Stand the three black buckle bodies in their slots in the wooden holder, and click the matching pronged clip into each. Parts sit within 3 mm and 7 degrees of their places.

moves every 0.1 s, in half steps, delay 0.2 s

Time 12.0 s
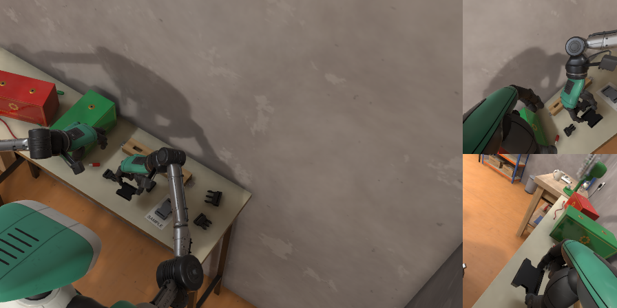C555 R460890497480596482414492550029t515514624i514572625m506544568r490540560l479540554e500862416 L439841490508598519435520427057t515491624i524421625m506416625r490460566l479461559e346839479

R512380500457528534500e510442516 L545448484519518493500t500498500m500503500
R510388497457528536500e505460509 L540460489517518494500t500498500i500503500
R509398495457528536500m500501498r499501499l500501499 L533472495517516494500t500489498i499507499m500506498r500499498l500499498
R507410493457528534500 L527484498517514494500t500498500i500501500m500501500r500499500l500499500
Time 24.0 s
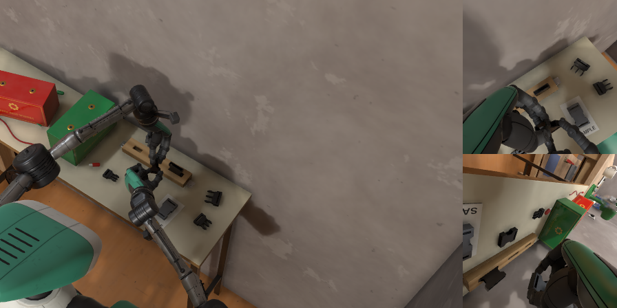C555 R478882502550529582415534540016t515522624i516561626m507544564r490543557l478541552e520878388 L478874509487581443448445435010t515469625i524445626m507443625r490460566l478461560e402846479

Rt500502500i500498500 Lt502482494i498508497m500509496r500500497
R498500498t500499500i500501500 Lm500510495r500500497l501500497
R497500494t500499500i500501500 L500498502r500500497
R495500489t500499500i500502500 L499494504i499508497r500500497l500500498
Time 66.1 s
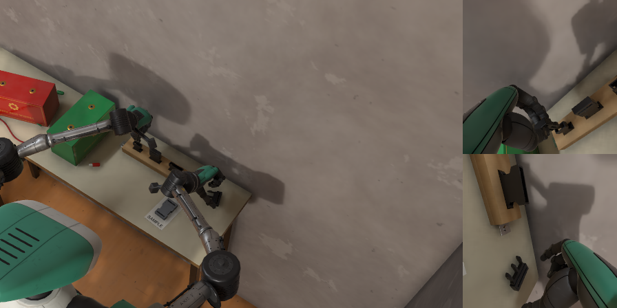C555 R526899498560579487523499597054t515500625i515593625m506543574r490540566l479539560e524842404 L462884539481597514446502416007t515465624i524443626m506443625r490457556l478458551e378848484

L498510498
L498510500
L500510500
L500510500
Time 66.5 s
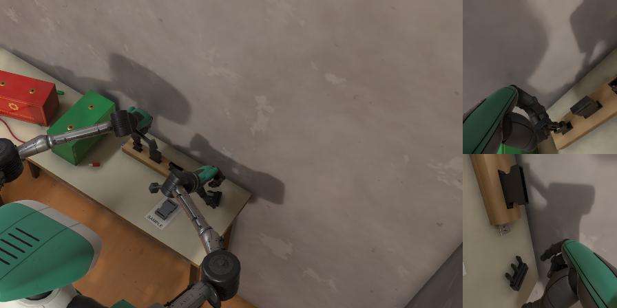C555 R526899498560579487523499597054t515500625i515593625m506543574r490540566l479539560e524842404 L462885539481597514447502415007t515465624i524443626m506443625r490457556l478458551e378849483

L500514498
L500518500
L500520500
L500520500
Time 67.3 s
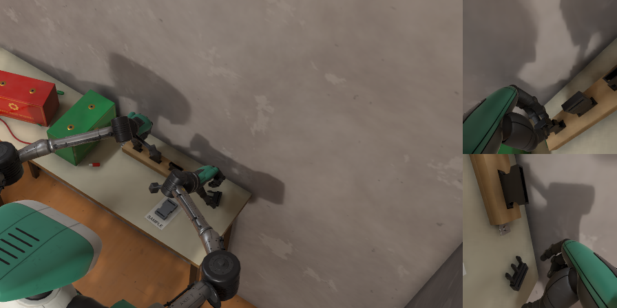C555 R526899498560579487523499597054t515500625i515593625m506543574r490540566l479539560e524842404 L462893539481597514447502415007t515465624i524443626m506443625r490457556l478458551e378852483

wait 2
Lt501492498i499504499m500504499
L500496500t501500500i500501500m500501500
Lt500501500i500499500m500499500
L500494500500500498500t500501500i500498500m500498500
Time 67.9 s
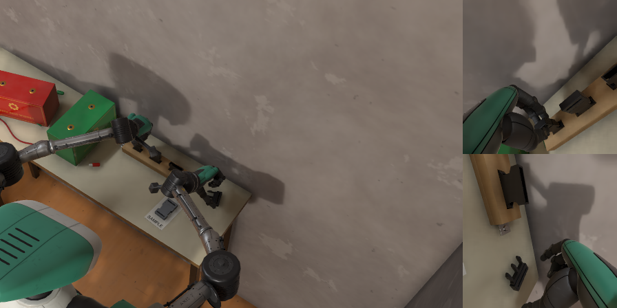C555 R526899498560579487523499597054t515500625i515593625m506543574r490540566l479539560e524842404 L462893539481597514447502415008t515465624i524443626m506443626r490457556l478458551e378852483

L498482500493500489500t500501500i500498500m500497500
L494468501487500478500t500502500i500497500m500497500
L487468494482500473500t500505500i500494500m500494500r500502504l501502502
L484480488481500475500l500501503
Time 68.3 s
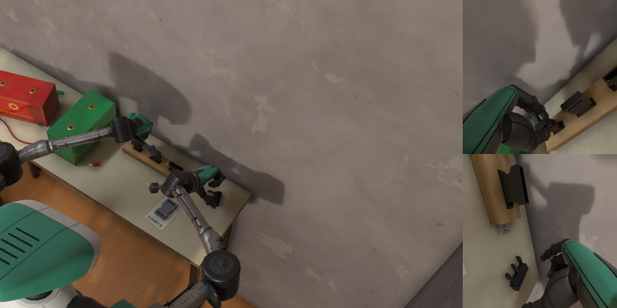C555 R526899498560579487523499597054t515500625i515593625m506543574r490540566l479539560e524842404 L462891539486598511447502415012t515467625i524440626m506440626r490457556l478458551e375851483

L484494482488500484500r500502507l500502505
L488502482l500501503
L492516487r500500504
L495528493r500500502l500500502
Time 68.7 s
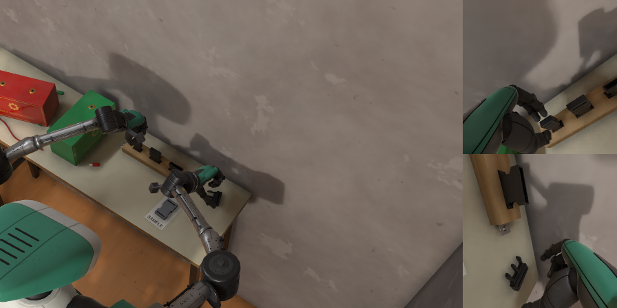C555 R526899498560579487523499597054t515500625i515593625m506543574r490540566l479539560e524842404 L460887536500600501447501415022t515472625i524435626m506435626r490460562l478460556e368853482

L497540495r500500502e492508497
L497552495i500499500m500499500r500500502
L497552495l501500501
L496546497i500496501l501500501
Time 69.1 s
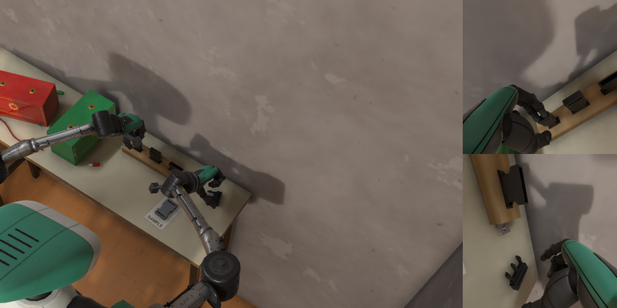C555 R526899498560579487523499597054t515500625i515593625m506543574r490540566l479539560e524842404 L459889535502600503448504415020t515472625i523437625m506437625r490460565l478460558e366853482

L498524502m501496502
L497500504i501494503m501495503l500501501
L499490504m501495503
L500484502i501496502
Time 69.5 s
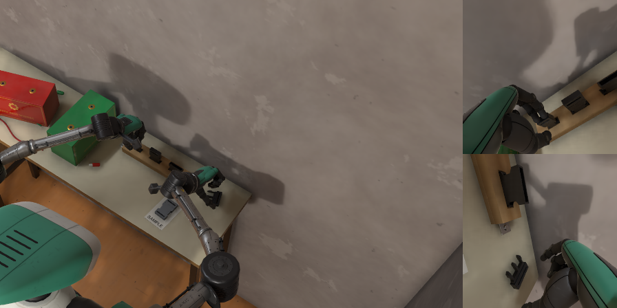C555 R526899498560579487523499597054t515500625i515593625m506543574r490540566l479539560e524842404 L459890535502600503448504415020t515472625i523437624m506436624r490460566l479460559e367853482

L507488509
L514496518i500501499m499501499
L513510520i500503499m499502499
L510520516
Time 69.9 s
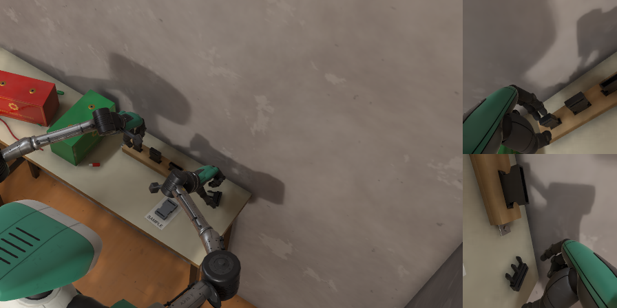C555 R526899498560579487523499597054t515500625i515593625m506543574r490540566l479539560e524842404 L460887536500600501447501415025t515472625i524432627m507432627r490460566l478461560e370852482

L505524509
L502522502
L500514500
hold
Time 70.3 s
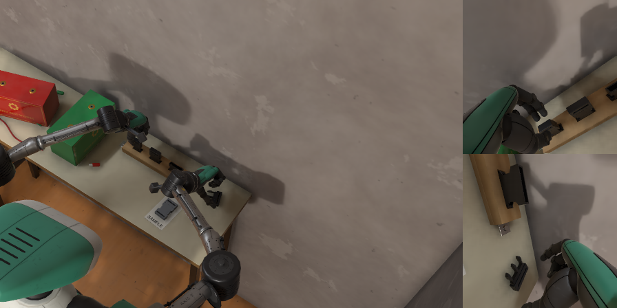C555 R526899498560579487523499597054t515500625i515593625m506543574r490540566l479539560e524842404 L462891539500600501447501415023t515472625i524435626m506434626r490460566l478461560e372854482

hold
hold
R496516501t500504500i500495500 L498500500t500494500i500506500m500506500
R494530501500500502500 L498502500
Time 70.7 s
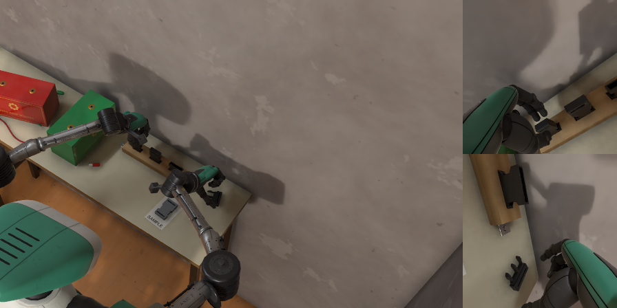C555 R526899498560579487523499597054t515500625i515593625m506543574r490540566l479539560e524842404 L462893539500600501447501415023t515472625i524435626m506434626r490460566l478461560e372854482

R494534499t500504500i500496500 L500502500t500494500i499507500m500506500
R498528500t500504500i500495500e495506503 Lt500495500i499507500m500506500
R500524500t500504500 Lt500495500i500507500m500506500
R500522500t500504500i500495500 Lt500496499i500503499m500502499
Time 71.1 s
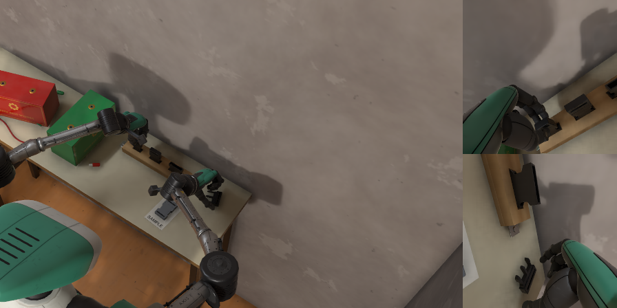C555 R525905498560579486523499597046t515505625i515587625m506543574r490540566l479539560e523845405 L462893539500600501447501415010t515466625i524442626m506441626r490460566l478461560e372854482

R500518500t500504500i500495500 L500494500t501489496i499504497m500503497r500500498l500499499
R500514500t500504500i500495500 L500490500t502483494i498506497m500506496r500500497l501500497
Ri500495500 Lt502482493i498508496m500507496r500500497l501499497
Rt502504500i501495500 Li498509497r500500497
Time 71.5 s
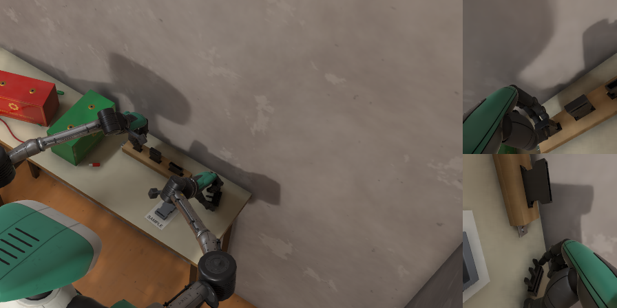C555 R525908499560579487523499597040t513508624i514582625m506543574r490540566l479539560e522846406 L462892539500600501448501415007t515465625i524443626m506442625r490460564l479461558e372854482

Ri501495500 L500500500t501485495m499508497r500500497l501500498
Rt502504500i501495500 Lr500500497l500500498
Rt502504500i501495500
Rt502505500i501495500 Lr500500497l500500498
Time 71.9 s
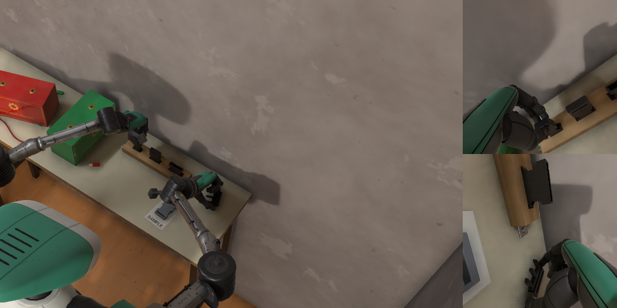C555 R525908499560579487523499597037t513510624i514580625m506543574r490540566l479539560e522846406 L462891539500600501447501415007t515465624i524443626m506443625r490460561l479460555e372854482

Ri501495500
Rt502505500i501494500 Lt502484494m499507497r500499497l500499498
hold
Rt502505500i501494500
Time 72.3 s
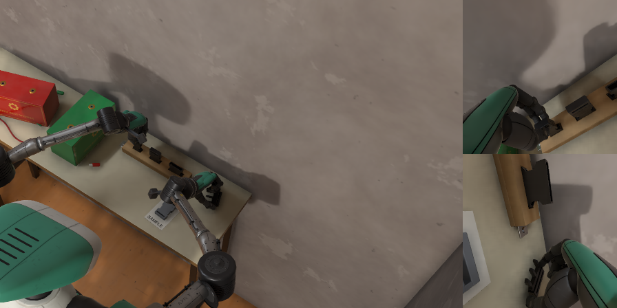C555 R525908499560579487523499597032t512513624i514579625m506543574r490540566l479539560e522846406 L462891539500600501447501415007t515465624i524443626m506443625r491459557l479460552e372854482

Ri501494500 Lr499499499l500499499
R501506496t502504500
R501504496t502505500i501493500
Rt503504500i502494499l500500499
Rt503509499i502488498m500500498r500500498l500500498
R500504498t503515498i503483497m500500497r500500497l500500497
Rt503516498m500500497r500500497l501500497
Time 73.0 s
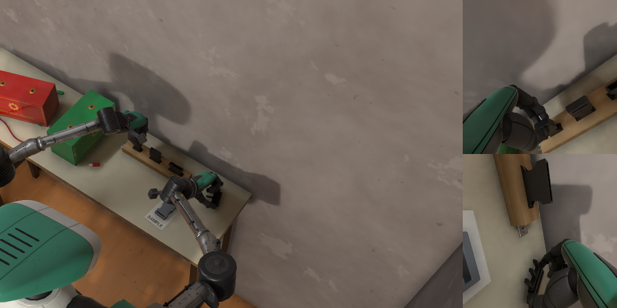C555 R525908499560579487523499597029t513516624i514577625m506543574r490540566l479539559e522846406 L462892539500600501447501415007t515465624i524443626m506443625r490458556l478458551e372854482

Rt503517498i503483497m500500497r500500497 Lt501485495i499508497m500506497r500499500
R498494498i502483497m500500497r500500497l501501498 L500504500t501493498i499503499m500503499
R498482498m500500497r500500497l500500498 L500510500t500501500i500499500m500499500r500501500
R496470497499494492500 L500510500t500501500r500501500
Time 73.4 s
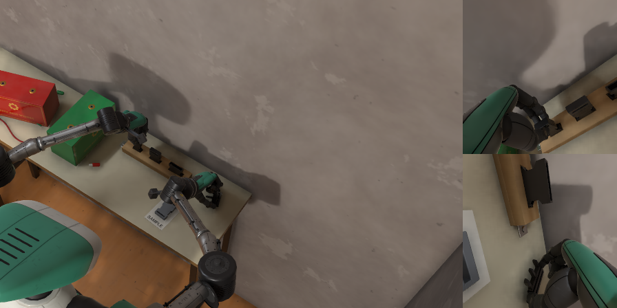C555 R525908499560579487523499597027t513517624i515576625m506543570r490540562l479539556e522846405 L462892539500600501447501415007t515465624i524443626m506443625r490458556l478458551e372854482

R491464495501486480500t501517497m500500497r500501497l500500498 L500504498t500501500i500498500m500498500
R483458490502478470500 Lt500502500i500498500m500498500
R480452487501474464500m500500497l500501498 L500496498t500504500i500496500m500496500
R476446484501470462500m500501498r499501498e514466490 L500486498t500509500i500490500m500491500r500501504l500501501
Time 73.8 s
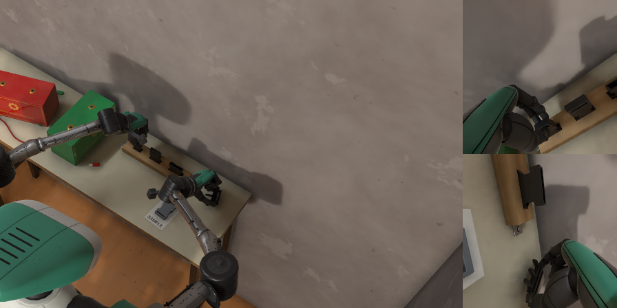C555 R524902498567573491517497599028t514517625i515575625m506543566r490540558l479540553e524843404 L462893539500600501447501415011t515467624i524441626m506441626r490459556l478458551e372854482

R470446482502470460500e514462488 L502474498t500513500i500486500m500487500r500501503l501502505
R469444479502470460500t500517497m500501499r500501499l500501499e512464490 L509460491496504499500i500488500m500488500r500501507l500501504
R467444477502470460500e510466489 L517448482490508499500l500501502e513474506
R467444477502470460500 L530434470486510498500r500500504l500500502
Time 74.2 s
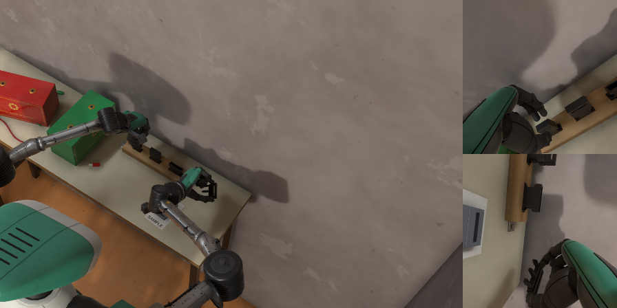C555 R519891495585552508494494600028t514517625i515575625m506544564r490541557l478541552e527836402 L462890539500600501447501415034t515478625i524429626m506429626r490460560l479460554e372853482

R465446479502470460500m500501499r499502499 L542418457484510500500r500500502
R465448479502470460500 L554414445484512500500r500500502
R467448479502470460500 L557416439484512500500l500500502
R469450479502470460500e508460483 L562422436484512500500
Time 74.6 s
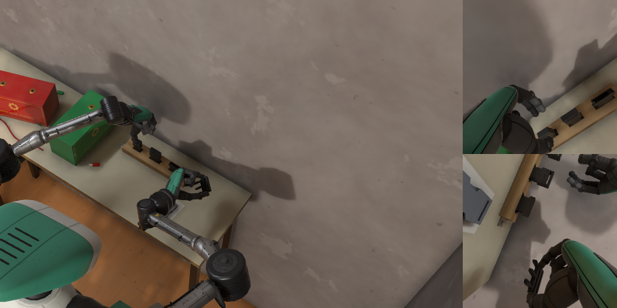C555 R512878492592527528472498596028t513517624i515575625m506545563r490543556l478541551e529829399 L469876532501600491441493419042t515482624i524425626m506424626r490460565l478460557e380846484

R471452480502470460500e506458483 L564424432484512500500
R472454482502470460500e507460481 L567426429486512500500l501500501
R474458484502470460500 L567430429486510500500
R479462489501470462500e517480468 L565436428484510500500e565456481
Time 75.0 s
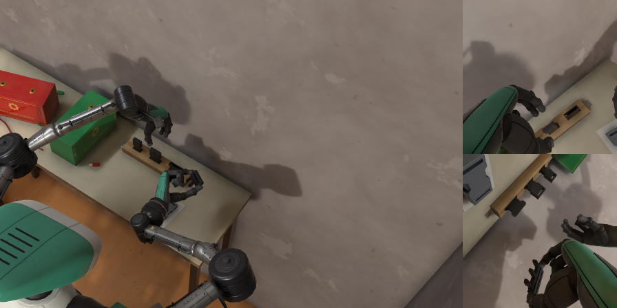C555 R505867489588500548452508588029t513517624i515575625m506545562r489543556l478541551e530821396 L482860518500598480435485426042t515482624i524425626m506424626r490460566l478460559e393839483

R485466492503470464500e524504459 L565442428482512499500l500501501
R491474493502474468500e526516457 L558452433484512498500
R495482495502480474500e526520459 L549466442484512498500
R496484499501484480500e516516470 L534482456486510500500
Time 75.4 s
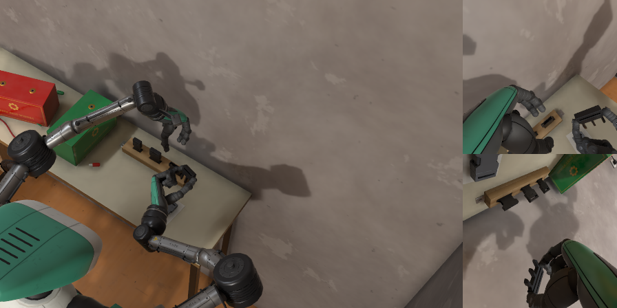C555 R501859487573477565439521576029t513517624i515575625m506545562r489543556l478541551e535820388 L495847503498595469429477434042t515482624i524425626m506424626r490460566l479461560e406831478

R497484504500488486500e514508474 L525494467486510500500
R498488502501492492500 L513504480
L505500491496502499500
R500500500500500498500
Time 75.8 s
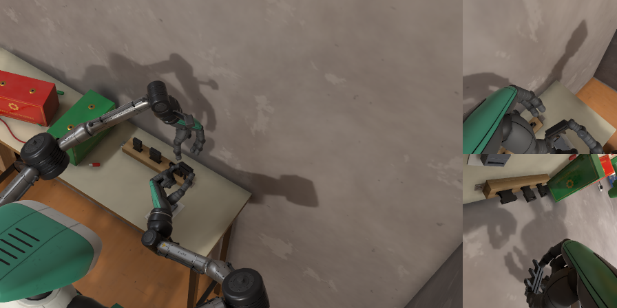C555 R500855487563468571435529570029t513517624i515575625m506545562r489543556l478541551e537822383 L502844494495592460424471442042t515482624i524425626m506424626r490460566l478461560e412828475

R500500500
hold
Lt500499500i500503500m500502500
L497508495t500495500i500507500m500506500
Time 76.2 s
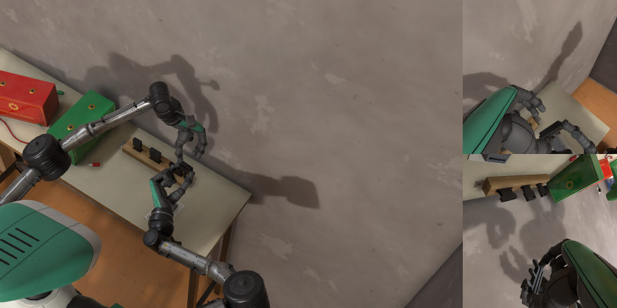C555 R500855487562467572435530570029t513517624i515575625m506545562r489543556l478541551e537822383 L502844493495591460424470442042t515482624i524425626m506424626r490460566l478461560e412828475

L493518491498500498500t500495500
L491526489t500495500i500507500m500506500
L494528487t500495500i500507500m500506500
L498524488t500496500i500507500m500506500
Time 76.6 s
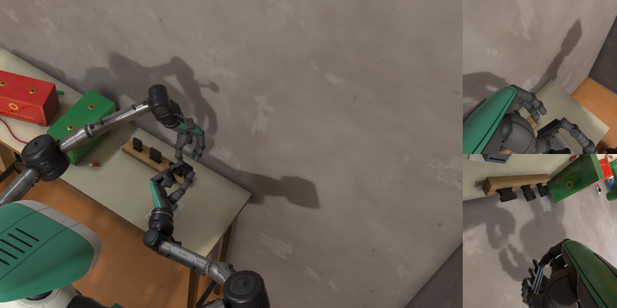C555 R500855487562467572435530570029t513517624i515575625m506545562r489543556l478541551e537822383 L501847492496591459424471442030t515477625i524432626m506431626r490460566l478461560e410832476

L499518490t500495500i500507500m500506500
Lt500495500i500507500m500506500
L498504498t500495500i500507500m500506500
Lt500495499i500508499m500506499
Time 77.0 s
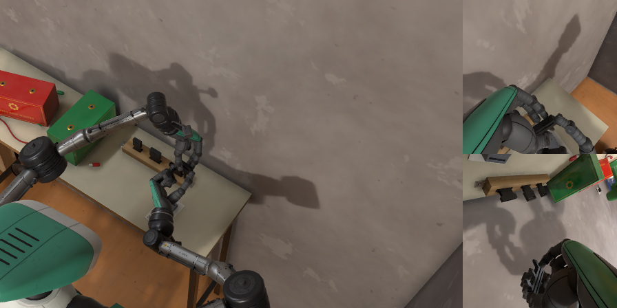C555 R500855487562467571435530570029t513517624i515575625m506545562r489543556l478541551e537822383 L501851490496591459424471442016t515471625i524441626m506439626r490460566l478461560e408835477

Lt500495500i500502499m500506500
Lt500499500i499501499m500506500
Lt500497499i498506498m500501499
Lt501491497i498509498m500504497r500499498l501499498
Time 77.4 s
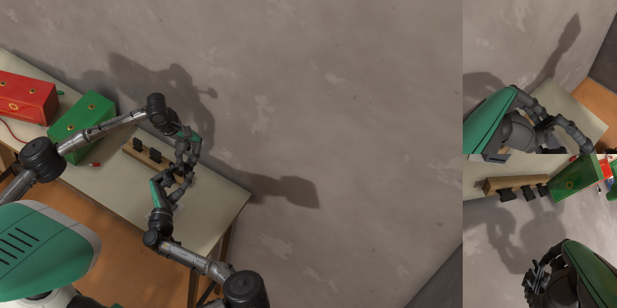C555 R500855487562467572435530570029t513517624i515575625m506545562r489543556l478541551e537822383 L501851490496591459424471442009t515468625i524444626m506444627r490460566l478461560e408835477

Rt503516497 Lt501484495i498511497m500506496r500500497
Li498511496m500507496r500500497l501500497
Lr500500497l500500497
Rt503515498i502485498 Lr500500497
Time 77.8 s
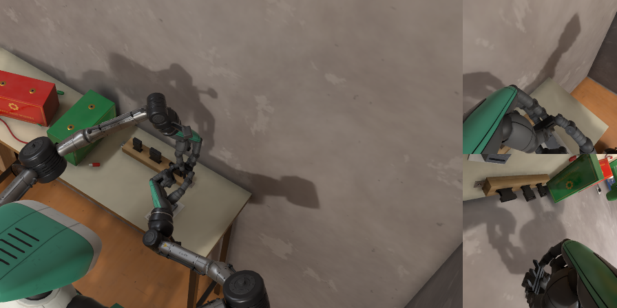C555 R500855487562467571435530570029t513517624i515575625m506545562r489543556l478541551e537822383 L501851490496591459424471442007t515467624i525445627m507444625r490460564l479461558e408835477

R500500500t501507499i501493499 L500498498r500500497l500500498
Rt500499500i500500499 Lr500500497l501499498
R497502495t500499500i500501500 L500496500
R495506493t501499500i500502500 L500494502t502485495r500499497l500499498
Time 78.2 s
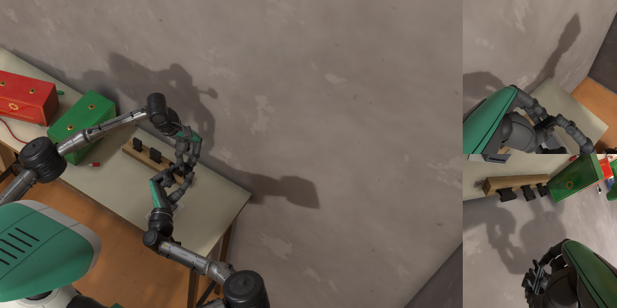C555 R500855487562467571435530570030t512515624i515576625m506545562r489543556l478541551e537822383 L501851490496591459424471442007t515467624i525446626m507445625r490460560l479460554e409835477

R490510486t501498500i500502500 L499484506
R485516478t500496500i500503500 L501474510
R481518475t501492500i500509500m500499505r500498504l500499502 L499468524506496501500r499499499l500499498
R483518475m500499506r500499503l501498505 L497470538514490502500
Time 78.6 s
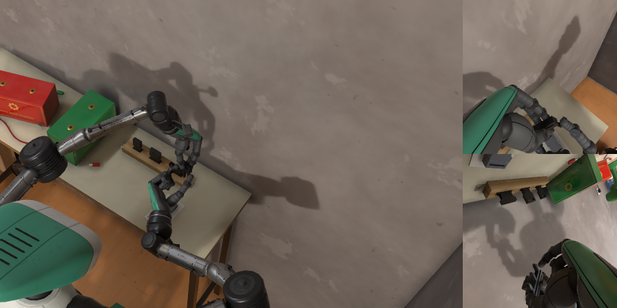C555 R498857485562468572435530570034t513513624i515579625m506545562r489543556l478541551e538824383 L501849491496591459424471442007t515467624i525446626m507444625r490459557l479459552e409833477

R485520478500500502500m500500506r500498506l500499504 L488498557524484501500
R487526476t501499500m500500506r500499504l500500502 L482540572530480502500r500498499
R491536481501502504500m500499505r500500504l500500502 L477578576532478502500
R498544486501504506500m500499504r500500502e502546502 L478596568530480500500
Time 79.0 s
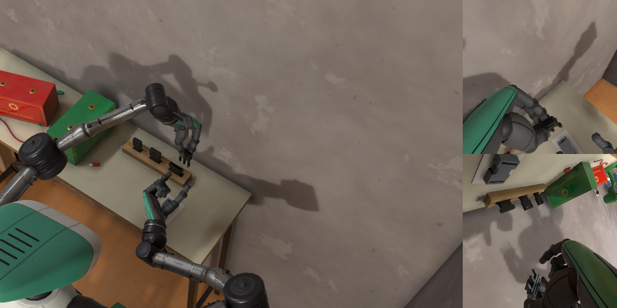C555 R495861480562468572435529570044t514507624i515587625m506545570r490541562l478540556e538827383 L499849502498596472430479431007t515467624i525446626m507444625r490458556l478458551e408831477

R511544495499504508500r500500502l501500502e503544496 L480602556526482500500
R520538505499504508500r500500502l501500502 L481602546524484501500
R523528511501504506500 L488590531522486501500e473538504
R520524513501504506500r500499501 L491576519520488501500e479528503
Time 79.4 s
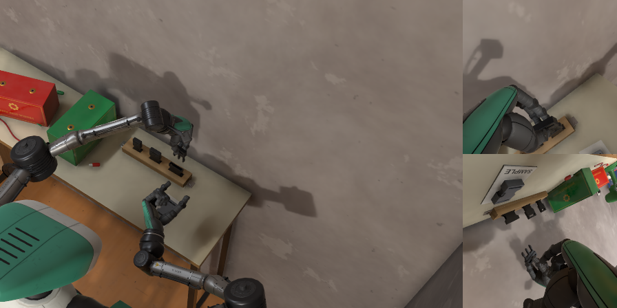C555 R497870478566471570435526572043t515507624i515587625m506543574r490541565l478540558e538835383 L495869516500600491441492420007t515467624i525446626m507444625r490457556l478458551e400841480

R518516513499502506500l500499501 L494556511514492500500
R516512512499502506500r500499501 L495544505510494501500t504484495i497509497
R513506510 L498526502
R505504505500502502500
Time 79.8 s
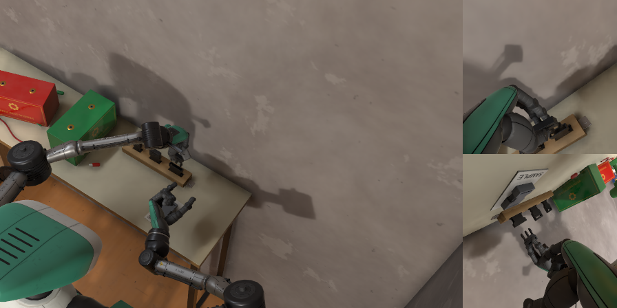C555 R501874481568474568436523573043t515507624i515587625m506543574r490540566l478539560e538837383 L494882519500600501446501416007t515467624i525446626m507445625r490457556l478458551e397846481

L500502500
hold
hold
L500502502501498496500
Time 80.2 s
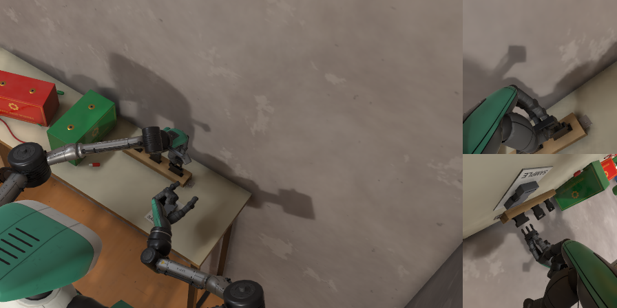C555 R501875482569475568436523574043t515507624i515587625m506543574r490540566l478539560e538837384 L494884519499600502446501416007t516467624i524446627m507445625r490457556l478458551e397847480

L497506504501496490500
L497510504
L498510502
L500510500
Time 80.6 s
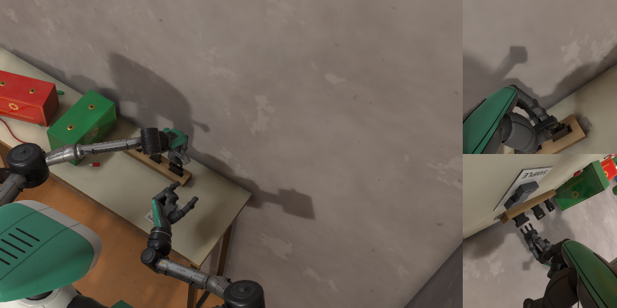C555 R501875482569475568436523574043t515507624i515587625m506543574r490540566l478539560e538837384 L493885520504600503448504415007t516467624i524446627m507445625r490457556l478458551e395849481

L500512500
L500514500
L500518500
L500520500
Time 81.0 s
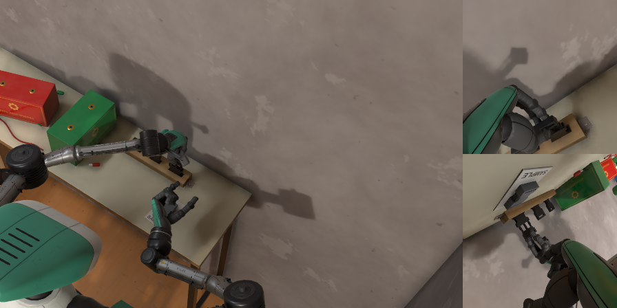C555 R502875482569475568436523574043t515507624i515587625m506543574r490540566l478539560e538837384 L493888520504600503448504415007t516467624i524446627m507445625r490457556l478458551e395850480

L500520500
L500518498
L500516498
L498512500
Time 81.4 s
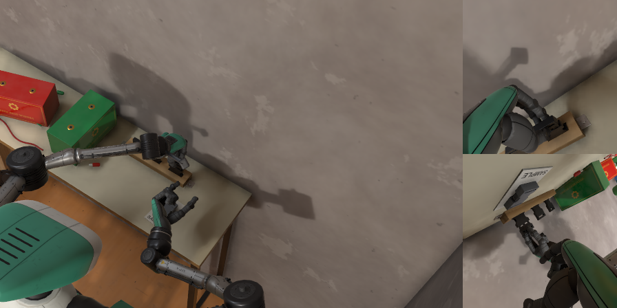C555 R502875482569475568436523574043t515507624i515587625m506543574r490540566l478539560e538837384 L494892520504600503448504415007t516467624i524446627m507445625r490457556l478458551e395852480

hold
hold
hold
L500500500t501490497i499506498m499504499
L500498500t500498500i500501500m500501500
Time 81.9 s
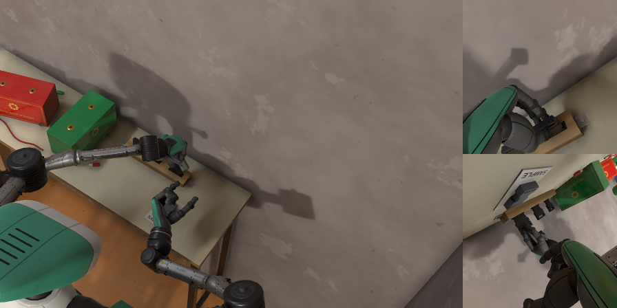C555 R502875482569475568436523574043t515507624i515587625m506543574r490540566l478539560e538837384 L493893520504600503448504415007t516467624i525445627m507445625r490457556l478458551e395852480

L500496500t500501500i500499500m500499500
L500494500t500501500i499499500
L500480498500502500500t500502499i499498499m500498499
L501468496497504504500t500502500i500497500m500497500
L496468487497504506500t500506500i500492499m500492500r500501502l500501501
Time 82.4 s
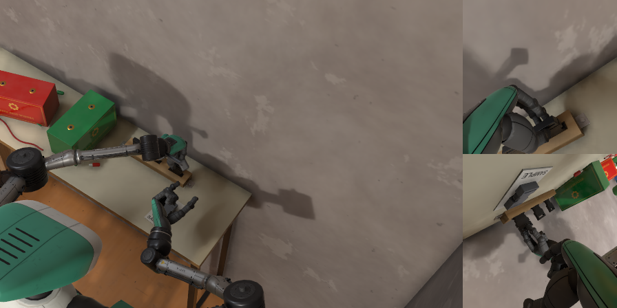C555 R501875482569475568436523574043t515507624i515587625m506543574r490540566l478539560e538837384 L493892520503600502448504415011t515469624i524444627m507443625r490457556l478458551e395852480

L491478481497504506500t500504500i500491499r500503503l501502505
L487492478t500501500r500501505l500501504
L486502482t500498500i500497500r500501503l501502504
L490518488r500500502l500501504e486504502
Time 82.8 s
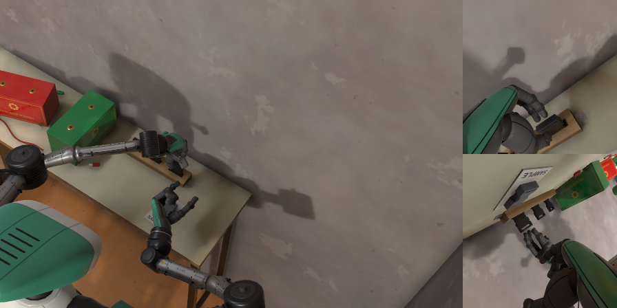C555 R502875482569475568436523574043t515507624i515587625m506543574r490540566l478539560e538837384 L492887517500600501445501416024t515474624i524435625m507435625r490459559l478460554e394850481

L495530493r500500502l501501504
L499540496i500501500r500500502
L497552495r500500502
L495554495i500498501m500498501r500500502
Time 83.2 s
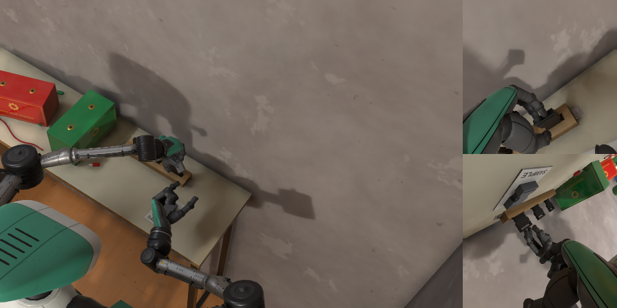C555 R501875481569474568436523574043t515507624i515587625m506543574r490540566l478539560e538837384 L491889515502600502446503416021t515472624i524436625m507436624r490459563l479461559e392851481

L495548495m500497502r500500502
L498524500i501496502r500500502
L501500504i501495503m500495503
L501488504i501494503m500495503
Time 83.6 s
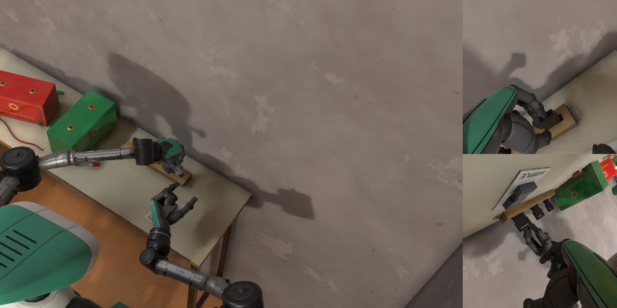C555 R501875481569474568436523574043t515507624i515587625m506543574r490540566l478539560e538837384 L491890515503600503446504416019t515472624i523438624m506437624r490459565l479461559e392852481

L501482504m500496502
L507486509r500501501
R498496498 L514494518i500501499m500501499
L513510520i500502499m500502499
